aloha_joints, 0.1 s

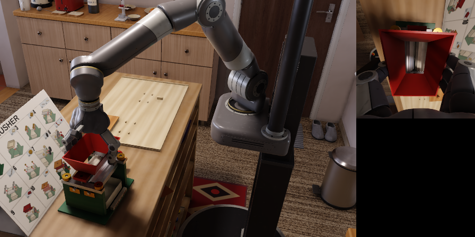R joints -50 32 -6 86 -17 72 28, 488 437 181, 3 0 -100, 100 -6 3, 93, tips 0 -63 175, 30 53 177, 0 53 178, -30 53 177. Torso joints 798. Base. Camera 37 1229 877, 19 -82 -53, -97 -25 4
[-0.879, 0.563, -0.107, 1.494, -0.302, 1.253, 0.485, 0.61, 0.000, -0.063, 0.175, 0.030, 0.053, 0.177, 0.000, 0.053, 0.178, -0.030, 0.053, 0.177, 0.798, 0.000, 0.000, 0.000]

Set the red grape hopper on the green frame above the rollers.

[-0.876, 0.575, -0.106, 1.515, -0.288, 1.214, 0.495, 0.51, 0.000, -0.052, 0.176, 0.030, 0.045, 0.178, 0.000, 0.046, 0.178, -0.030, 0.048, 0.178, 0.798, 0.000, 0.000, 0.000]
